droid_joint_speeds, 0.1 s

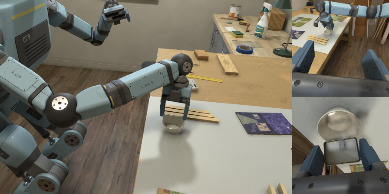R joints 70 24 -56 66 50 -114 128, 750 -283 984, -4 -25 -97, 99 -14 0, 69. L joints 36 44 -21 134 -94 49 -22, 465 149 1181, 35 -93 -12, -92 -31 -25, 94. Torso joints 268. Camera 703 -1047 1495, -6 86 -51, 99 10 5

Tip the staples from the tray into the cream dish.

[0.34, 0.04, -0.83, 0.06, 0.11, 0.12, -0.22, 0.37, 0.01, 0.00, 0.00, 0.00, 0.00, 0.00, 0.01, 0.00, -0.001]
